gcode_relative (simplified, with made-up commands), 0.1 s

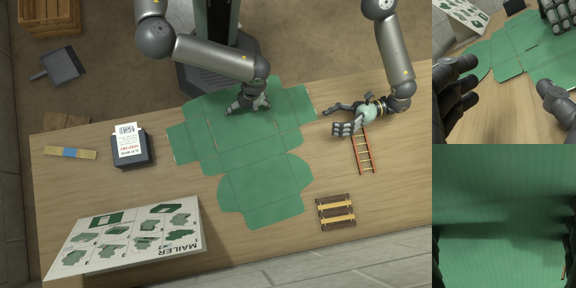R 509 -4 876, 1 2 -100, -10 99 2, 126, tips 0 -79 143, 23 74 147, 0 74 147, -23 74 147. L 631 269 926, 7 -99 -11, -87 -1 -50, 62, tips 0 44 145, 23 -35 147, 0 -35 147, -23 -35 147. Base. Camera 846 -193 2009, -19 4 -98, 19 98 0

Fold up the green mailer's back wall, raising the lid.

T1 G91 G1 X-11.9 Y9.3 Z-0.1 A-0.1 B-0.2 C-1.6 S120.7
T1 M100 (thumb) 0.0 1.1 0.3
T2 G91 G1 X0.0 Y0.0 Z0.0 A0.0 B0.0 C0.0 S52.5
T2 M100 (thumb) 0.0 -1.1 0.0
T2 M100 (index) 0.0 1.4 0.0
T2 M100 (middle) 0.0 1.4 0.0
T2 M100 (ring) 0.0 1.4 0.0
